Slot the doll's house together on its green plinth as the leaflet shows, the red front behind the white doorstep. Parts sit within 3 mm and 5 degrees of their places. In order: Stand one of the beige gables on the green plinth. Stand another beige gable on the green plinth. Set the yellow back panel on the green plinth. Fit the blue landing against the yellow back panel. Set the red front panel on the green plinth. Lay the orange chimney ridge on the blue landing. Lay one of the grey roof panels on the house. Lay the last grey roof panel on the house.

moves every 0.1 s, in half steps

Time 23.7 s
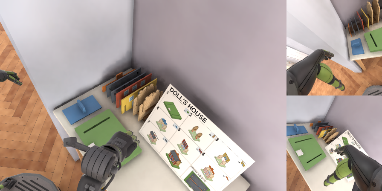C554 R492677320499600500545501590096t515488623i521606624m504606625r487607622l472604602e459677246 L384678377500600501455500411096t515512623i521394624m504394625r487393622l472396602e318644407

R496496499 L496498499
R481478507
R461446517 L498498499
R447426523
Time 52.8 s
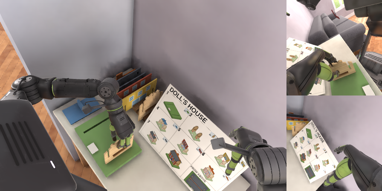C554 R575652312499600500537501593096t515488623i523606624m506606625r490540566l479539560e577653234 L490703341488598486434502575018t516470625i524437625m506437625r490460568l478461560e408669374

R498498499e502522520
Re502522521
Re502526528
R487504521501494498500t500511501i500485501m500488500e504510522 L498492501r500500501
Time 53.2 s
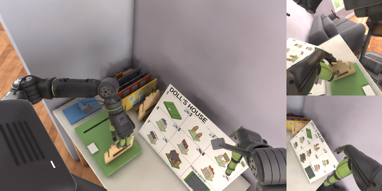C554 R575652312499600500537501593096t515488623i523606624m506606625r490540566l479539560e578659240 L490703341488598486434503575019t516470625i524437625m506436625r490459569l478461560e408669374

R463518558500480492500e508476509 L498466501e506476508
R449524577502474488500t500513501i501488500m500488500e511462512 L496446505r500500499
R449524570504474489500t500512500i501489500m500488500e509492538 L492448512r500500498
R454522568505476491500t500512500i500488500m500488500e506528569 L488458519r500500498
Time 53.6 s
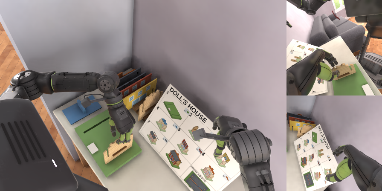C554 R568657324505600500524499597074t515501625i524589625m506592625r490540566l479539560e580654245 L489695342487598486434502575019t515470625i524437625m506437625r490459569l478461560e408663375

R452524575505472491500t500511500i500488500m500488500 L478464539502496499500r500500498
R445528584504470489500t500511500i500488500m500488500 L462472562504492499500r500500498
R440528588504468487500t500510500i500488500m500488500 L442470566509482499500
R440528588504468487500t500510500i500488500m500488500 L424466556515472498500
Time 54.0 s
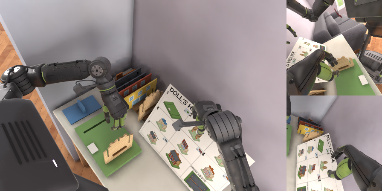C554 R558663342512599504502496600043t515516625i524573626m506576625r490540566l479539560e579663266 L484688353488598487431500572019t515470625i524437625m506437625r490459567l478461560e399659377

R440530586504468487500t500510500i500494500m500489500 L411458546521462498500
R442530587504468487500t500510500i500496500m500494500 L405454538525456499500e383454485
R445530585504468487500t500501499i500497499m500498499 L405452536525456499500
R446532586504468487500t501513496i499492498m500493497r500501498l500500498 L407454536523456499500
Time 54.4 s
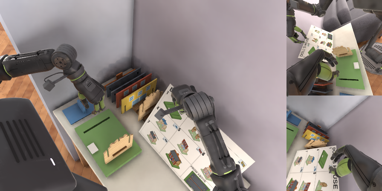C554 R544671365522597511473495596021t515528624i524563625m506564625r490540566l479539560e573668284 L462678365491600503411491544019t515470625i524437625m506437625r490459566l478461560e374651374

R446534588504468487500t500502500i500499500m500499500r500500499l500499500 L407454536523454499500
R446532588504470489500t501513497i499495499m500494499r500500498l500500499 L407454536525456499500
R446532586504470489500t502522492i498490496m500490496r500500497l501500497 L418456542525456499500
R450532583504470489500t499496502i500504501m500502501r500500501l501500500 L437458550525454499500
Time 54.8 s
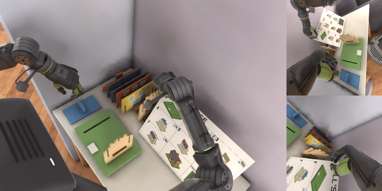C554 R532679385528594518451498587000t516543620i523555623m506556623r490540564l479539558e564671300 L442669374489598518401488508019t515470625i524437625m506437625r490459566l478461560e353644363

R458532569503474490500t499488504i501508502 L462462564525454499500
R469532553504480493500l500500502 L487464578525454499500
R483532535504486495500 L507468586525454499500
R495530515m500501500 L518470591527454500500e543488532
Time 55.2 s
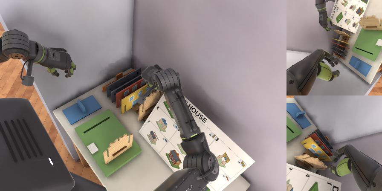C554 R524686398531592524437501578016t515531624i523563625m506563625r490540566l479539559e557672308 L437661392482593531405491471019t515470625i524437625m506437625r490459566l478461560e353641363

R499520502502498501500 L524468593527452500500e553486537
L524468593527452500500e562484538
L516478564521468500500
L509490526
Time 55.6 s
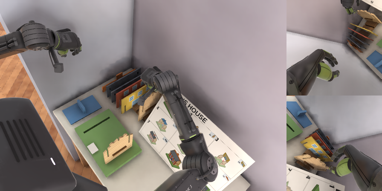C554 R524689398531592525437500577017t515531624i523563625m506563625r490540566l479539559e557673307 L441655411471587539419500441019t515470625i524437625m506437625r490459566l478461560e364638370

hold
hold
L501500496500500500500
L501500496
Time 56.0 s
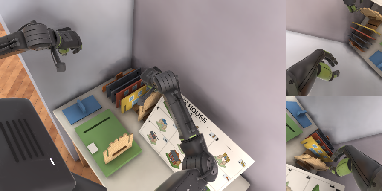C554 R524689398531592525437500577017t515531624i523563625m506563625r490540566l479539559e557673307 L441655412471587540420500441019t515470625i524437625m506437625r490459566l478461560e364638370

hold
hold
hold
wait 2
R501496496 L503498497
